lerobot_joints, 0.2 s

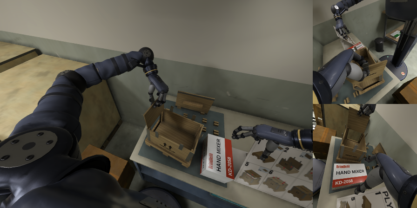R joints 69 64 -77 106 111 -55 -36, 468 -193 267, -13 14 -98, 36 93 8, 96, tips 15 -12 123, 24 101 126, 6 106 125, -10 40 67, -21 39 60. L joints 70 55 -68 91 124 -93 -49, 433 224 323, -40 0 -92, 8 100 -4, 3, tips 15 -34 124, 23 -52 125, 7 -52 125, -10 -43 56, -22 -42 51. Torso joints 795. Base. Camera 119 39 734, 58 33 -74, 49 -87 0
{"right_j1.pos": 68.8, "right_j2.pos": 63.6, "right_j3.pos": -77.2, "right_j4.pos": 105.7, "right_j5.pos": 111.1, "right_j6.pos": -55.2, "right_j7.pos": -35.6, "right_grip.pos": 100, "right_thumb_x.pos": 14.6, "right_thumb_y.pos": -11.8, "right_thumb_z.pos": 123.1, "right_index_x.pos": 23.6, "right_index_y.pos": 101.2, "right_index_z.pos": 125.7, "right_middle_x.pos": 6.1, "right_middle_y.pos": 106.0, "right_middle_z.pos": 125.1, "right_ring_x.pos": -10.1, "right_ring_y.pos": 40.2, "right_ring_z.pos": 66.5, "right_little_x.pos": -21.4, "right_little_y.pos": 38.9, "right_little_z.pos": 59.6, "left_j1.pos": 70.4, "left_j2.pos": 54.7, "left_j3.pos": -67.9, "left_j4.pos": 91.3, "left_j5.pos": 123.8, "left_j6.pos": -92.6, "left_j7.pos": -49.5, "left_grip.pos": 3, "left_thumb_x.pos": 15.2, "left_thumb_y.pos": -33.5, "left_thumb_z.pos": 123.6, "left_index_x.pos": 23.2, "left_index_y.pos": -51.7, "left_index_z.pos": 125.2, "left_middle_x.pos": 6.5, "left_middle_y.pos": -51.7, "left_middle_z.pos": 124.5, "left_ring_x.pos": -10.5, "left_ring_y.pos": -42.9, "left_ring_z.pos": 55.6, "left_little_x.pos": -22.2, "left_little_y.pos": -42.0, "left_little_z.pos": 50.9, "t1.pos": 794.7, "forward.pos": 0.0, "left.pos": 0.0, "turn_left.pos": 0.0}

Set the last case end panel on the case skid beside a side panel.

{"right_j1.pos": 68.8, "right_j2.pos": 63.7, "right_j3.pos": -77.2, "right_j4.pos": 105.9, "right_j5.pos": 111.0, "right_j6.pos": -55.1, "right_j7.pos": -35.5, "right_grip.pos": 100, "right_thumb_x.pos": 14.7, "right_thumb_y.pos": -11.0, "right_thumb_z.pos": 122.9, "right_index_x.pos": 23.8, "right_index_y.pos": 104.6, "right_index_z.pos": 124.9, "right_middle_x.pos": 6.0, "right_middle_y.pos": 105.5, "right_middle_z.pos": 124.8, "right_ring_x.pos": -9.5, "right_ring_y.pos": 40.2, "right_ring_z.pos": 66.4, "right_little_x.pos": -21.6, "right_little_y.pos": 39.1, "right_little_z.pos": 59.0, "left_j1.pos": 69.8, "left_j2.pos": 55.8, "left_j3.pos": -67.7, "left_j4.pos": 91.5, "left_j5.pos": 124.2, "left_j6.pos": -91.2, "left_j7.pos": -47.6, "left_grip.pos": 0, "left_thumb_x.pos": 16.2, "left_thumb_y.pos": -43.9, "left_thumb_z.pos": 120.6, "left_index_x.pos": 22.5, "left_index_y.pos": -46.0, "left_index_z.pos": 123.1, "left_middle_x.pos": 5.8, "left_middle_y.pos": -46.1, "left_middle_z.pos": 121.4, "left_ring_x.pos": -10.7, "left_ring_y.pos": -43.1, "left_ring_z.pos": 55.6, "left_little_x.pos": -21.7, "left_little_y.pos": -42.1, "left_little_z.pos": 50.7, "t1.pos": 794.7, "forward.pos": 0.0, "left.pos": 0.0, "turn_left.pos": 0.0}
